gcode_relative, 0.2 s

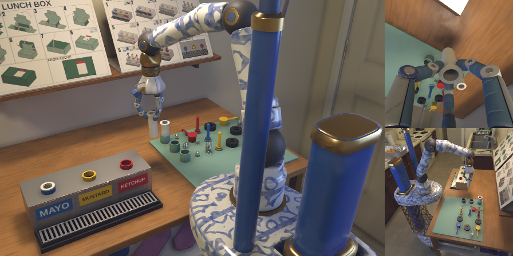R 496 101 210, 0 0 -100, 100 -2 0, 24, tips 0 -18 146, 19 11 146, -18 10 146. Base. Camera -551 630 790, 73 -49 -47, -54 -84 2

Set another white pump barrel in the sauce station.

G91 G1 X-16.0 Y43.6 Z6.6 A0.0 B0.0 C0.0 S9.5
